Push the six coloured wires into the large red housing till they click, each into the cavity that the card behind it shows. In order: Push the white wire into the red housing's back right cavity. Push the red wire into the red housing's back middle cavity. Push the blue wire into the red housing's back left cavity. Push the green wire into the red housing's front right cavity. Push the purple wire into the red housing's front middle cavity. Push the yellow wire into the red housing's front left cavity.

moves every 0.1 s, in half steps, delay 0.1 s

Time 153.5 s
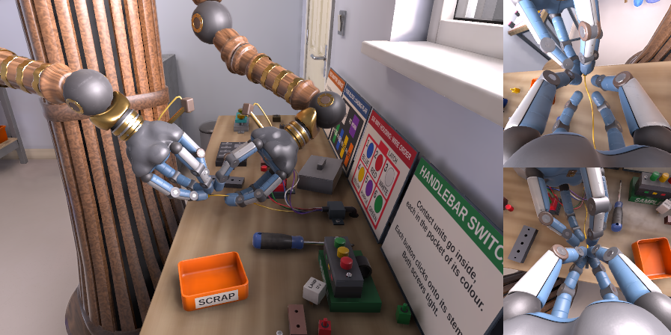C525 R473590414566574509458547422006t500488679i511500680m501513680r488499681e333512448 L485594417422553468448471580027t500522679i526500679m500475679r474500679e473514507

Lt500494500i495500500m500506500r505500500
L499500503t500494500i495500500m500506500r505500500
Lt500494500i495500500m500506500r505500500
Rm496492496 Lt500494499i495500500m500507499r505500500
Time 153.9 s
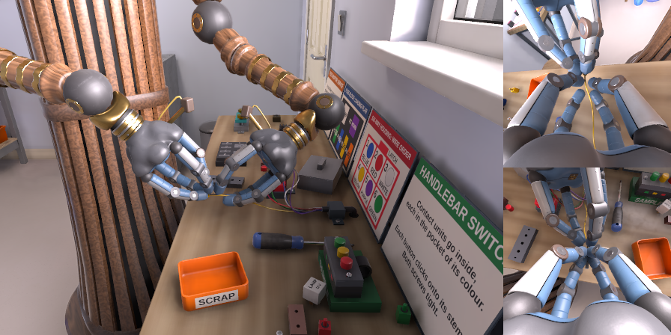C525 R473590414566574509458547422006t500488679i511500680m501513680r488499681e333512448 L485595417422553468447471580013t500515680i520500679m500482680r480500679e473514506

L498498501t500494499i494500500m500507499r506500500
Lt500494500i494500500m500506500r506500500
Ri495501497 Lt500495500i494500500m500506500r506500500
Lt500494499i493500499m500506499r507500499
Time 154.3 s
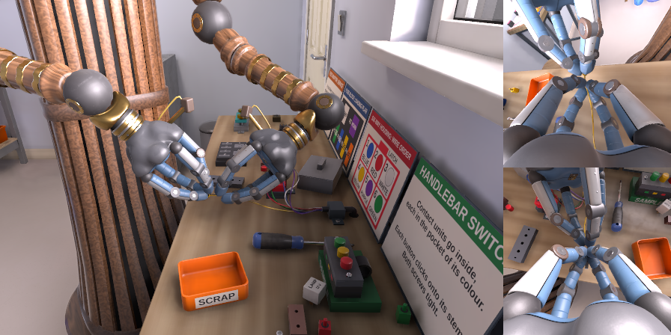C525 R473590414566574509458547422006t500488679i511500680m501513681r488499681e333512448 L485595416422553468447471580000t500509680i515500680m500489680r485500680e473514507

Lt500493500i492500499m500508501r507500499
Rt500503498 Li492500499m500506501r508500499
Li490500500m501503497r511500500
Rr509503496 Li488501498r512500498
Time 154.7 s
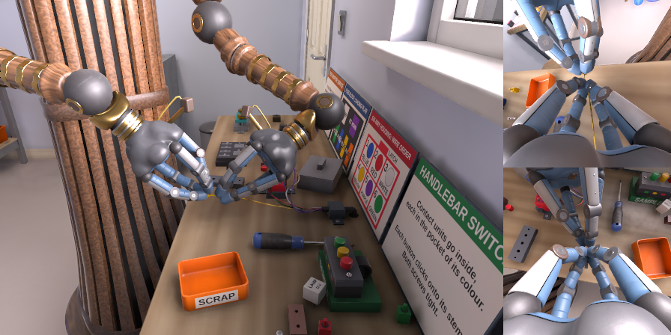C525 R473590414566574509458547422006t500488679i511500679m501513681r488499681e333512448 L485595417422553468447471580000t500507683i513499684m499490684r487500684e473514507

Lt500489495i485501491m501515493r514500491
Lt500478489i471501480m500531485r528500480
Rt500501498i497501497m497495496r506503496 Lt500481490i475501482m501523490r525501482
Rt500493500i507501500m497503498r496503498 Lt500494496i484502489m501514492r516500488
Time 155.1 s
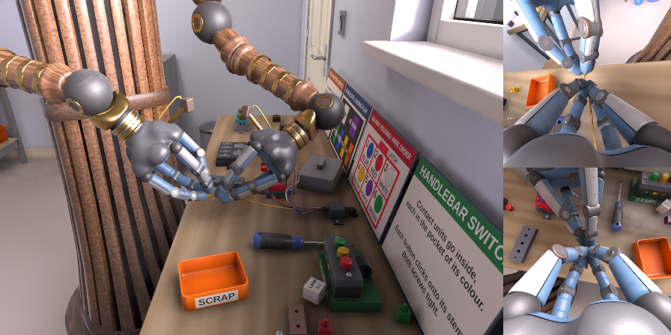C525 R473590414566574509458547422007t500487678i511500679m501514681r488499681e333512448 L485595416422553468447471580000t500506682i512498683m498492683r487501683e473514507

Rt500484500i517501500m497513498r485503498 Lt500502497i496502495m502500496r505499494
Rt500483501i519501501m498516499r483502499 Lt500501496i500502497m502498496r502499496
Rt500489500r486500500 Lt500508499m503492496r503498496
Rt500497500i506500500m501507500 Lt500508499m502492496r502499497
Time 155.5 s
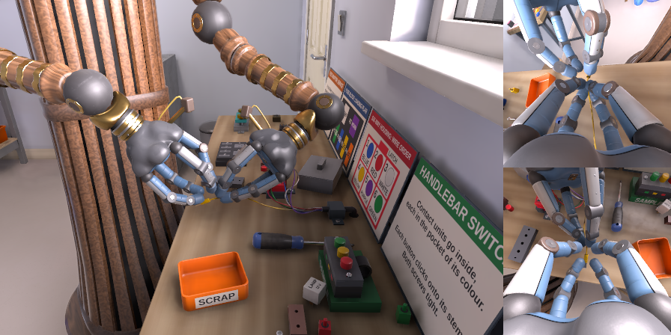C525 R473590414566574509458547422038t500470679i528501679m498528678r473502678e333512448 L485595416422553468447471580001t500509679i514499681m500489680r486500680e473514507

Rm501501500r498499500 Lt500505499i498501498m501494497r502499497
Rt500501500 Lt500500499m500499500r501500499
Rt500501500i500499500 Lt500498500m500502502r500500501
Ri499499500 Lm500503502
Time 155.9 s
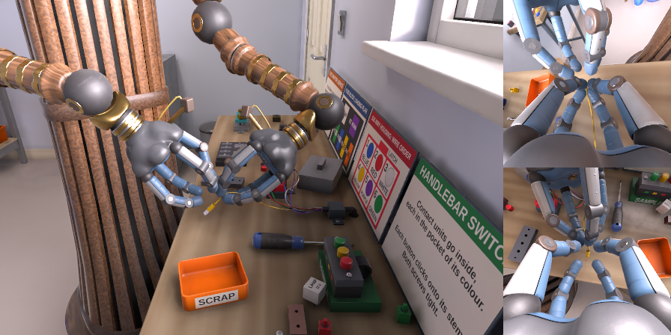C525 R473590414566574509458547422039t500471678i529501679m499529678r471501679e333512448 L485595416422553468447471580009t500514679i512500679m500485679r487500678e473514507

Rt500501500
hold
Rt500501500i499500500m501499500r501499500
R494498501
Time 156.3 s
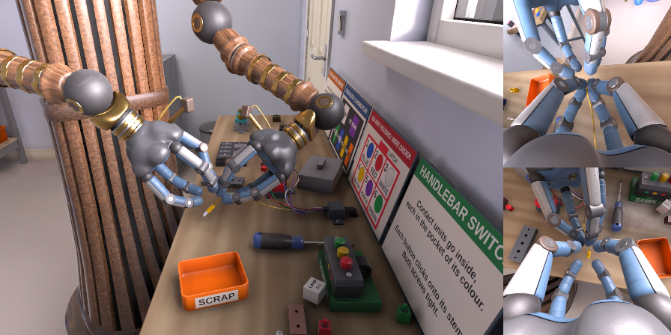C525 R473590414566574509458547422038t500472678i528500679m499529678r471501679e333512448 L485595416422553468447471580007t500513679i513500679m500486680r487500679e473514507

R487498500
R478496498 L496498502
R466494496 L491498500
R452492494e458486493 L486500499
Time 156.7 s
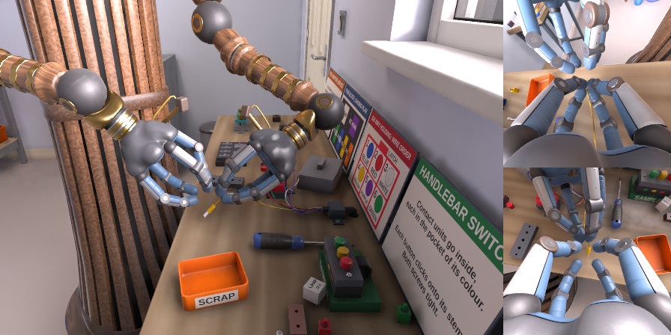C525 R468589413566574509458547422036t500472678i528500679m500528678r472500679e329511448 L484595416422553468448471580007t500513679i513500679m500486680r487500679e472515507

R442490493e450482491 L480500497
R439490492e450482495 L475498495
R443492492e455482497 L469498494m500502499
R452494494e462484498 L468500495r501501499
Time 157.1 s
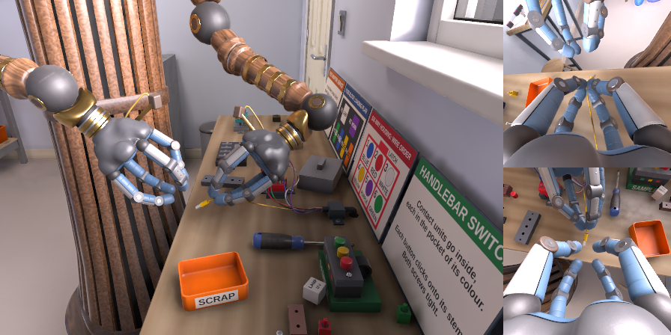C525 R455588411566574509458547422036t500472678i528500679m500528678r472500679e317507447 L479595415422554468447471580007t500513679i513500679m500486680r487500679e471515509

R464496497e474488498 L473500496
R478498498e485492497 L478500496m500503499r502501499
R491498500 L483500498m500502499
R496500502 L488500499m500502499
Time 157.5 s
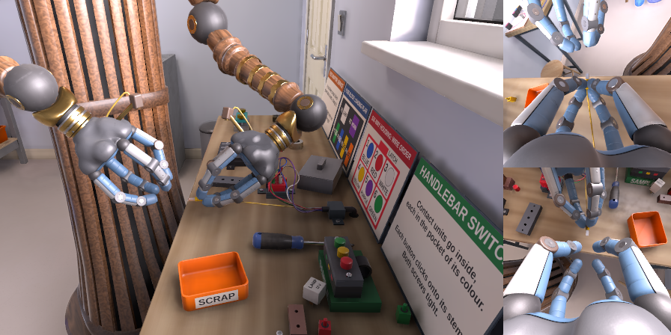C525 R450587411566574509458547422036t500472678i528500679m500528678r472500679e313504446 L474595414422554468447471580007t500513679i513500679m500487679r486500679e469515511

L491498500
L494498501m501503499r503501499
L500498504
L509498504r504501499
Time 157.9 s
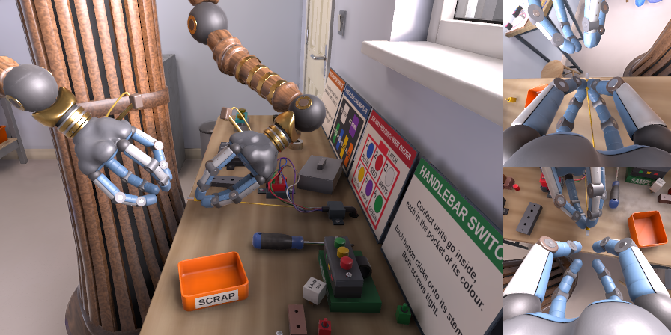C525 R450587411566574509458547422036t500472678i528500679m500528678r472500679e313504446 L474595414422554468447471580006t500513679i513500679m499487680r486500680e469515511

R498498501 L516496505m501503498r504501498
L521494505t500499500
L518494504
Lm500503498
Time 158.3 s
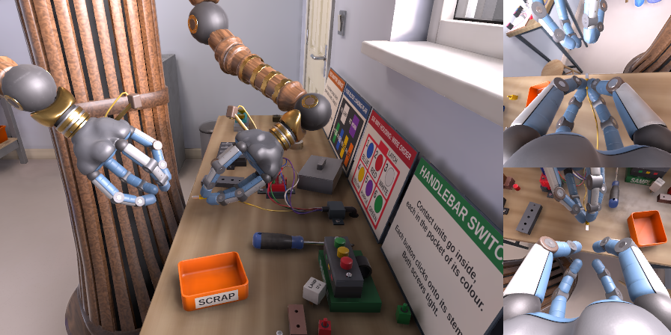C525 R450587410566574509458547422036t500472678i528500679m500528678r472500679e313504446 L478594415422553468448471580006t500513679i513500679m500487679r487501679e470515509

hold
Lr503499498
Lt500498499
L507494508501502493500
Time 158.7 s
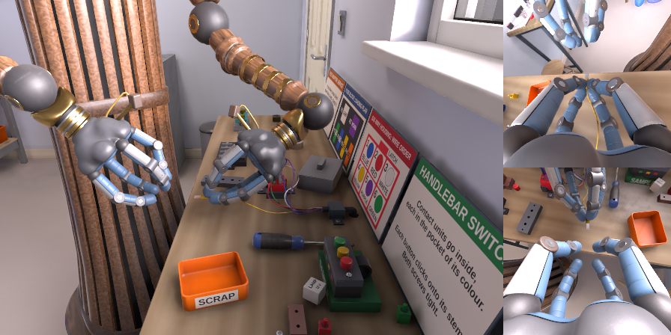C525 R450587410566574509458547422036t500472678i528500679m500528678r472500679e313504446 L478594415422553468447471580006t500513679i513500679m500487679r487501679e470515509

L515484515500504479500
L518476525499504469500t500498499r504499499
L518476533500504466500
L515480537500504466500
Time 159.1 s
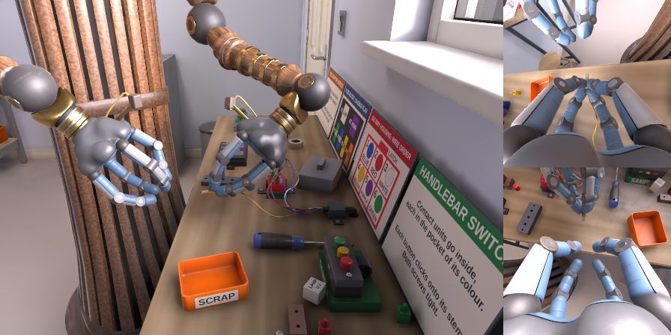C525 R450587410566574509458547422036t500472678i528500679m500528678r472500679e313504446 L483590419434569470445483582006t500513679i513500679m501487679r488500679e466516520

L515482540501504463500m499504499
L515484540501504463500
L512486539500504466500r503500498e488496566
L513490541500504466500t500498498m499504498
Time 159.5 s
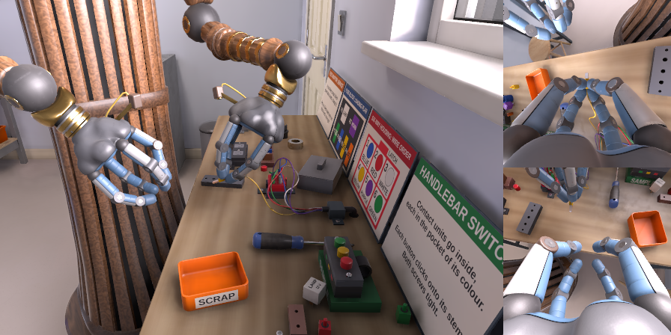C525 R450587410566574509458547422036t500472678i528500679m500528678r472500679e313504446 L487587428455585472445498583005t500513679i513500679m500487679r488500679e462516535

L511490542499506464500
L511490542501506463500m499504498
L512492543502504465500r503499498
R506498494500498500500 L512492543500504466500
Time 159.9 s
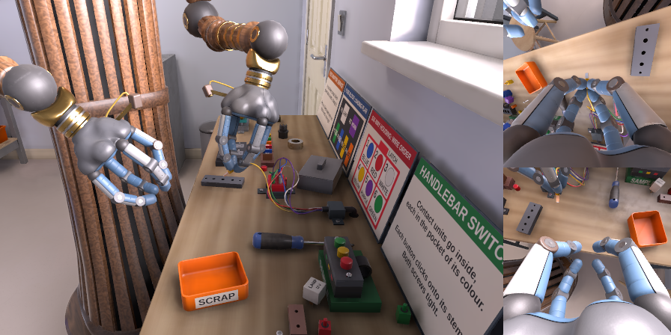C525 R450587411566574509458547422036t500472678i528500679m500528678r472500679e313505446 L491586437479594473450513585005t500513678i513500679m500488679r488501679e460513549

R517498482500492500500 L511494542499504464500
R538500477502486499500 L511494542501504463500r504498498
R565504486502482499500 L514496543501504463500
R585508497501480497500e595532483 L516498542501504463500t500497500m499503498
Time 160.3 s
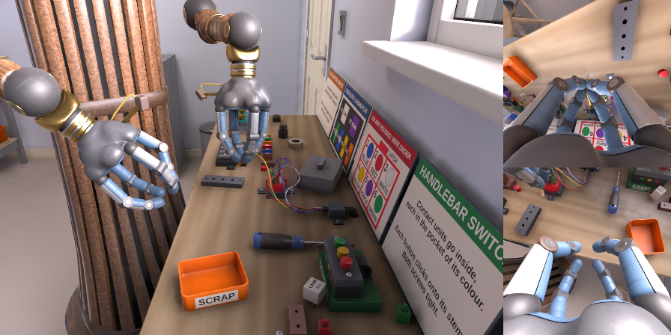C525 R458587407566573517467548419036t500472678i528500679m500528678r472500679e324509442 L495585446505596474458526587005t500513678i513500679m500488679r488500679e458509563

R597510507501476497500e609530491 L517498541502504465500
R596510514501476497500e620528504 L519500540500504466500r504498497
R593510520501476497500 L520504537499504464500t500498499
R585510522501478497500 L522506533501504463500
